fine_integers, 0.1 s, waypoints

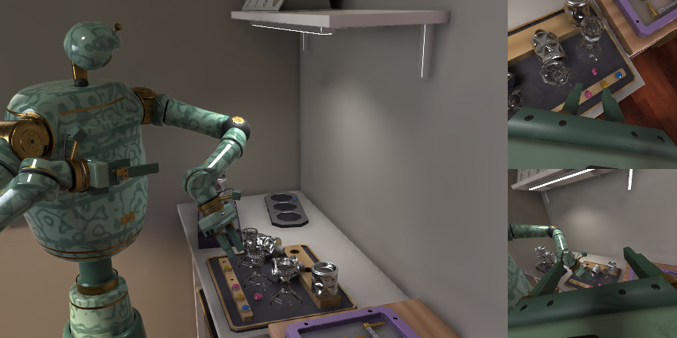R 393 -239 459, 39 92 -9, 92 -38 12, 110. L 458 57 139, 52 -2 -85, -5 -100 0, 36. Base. Camera 1095 -1107 784, -42 86 -30, 90 43 -3
39339,-23940,45919,-15335,-11528,-15234,11000,45795,5677,13851,30138,-757,8457,3640,0,0,0

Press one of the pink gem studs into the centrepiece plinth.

39247,-23899,45903,-15335,-11543,-15264,11000,45733,6074,9517,30143,-562,8434,3640,-8,-4,-1
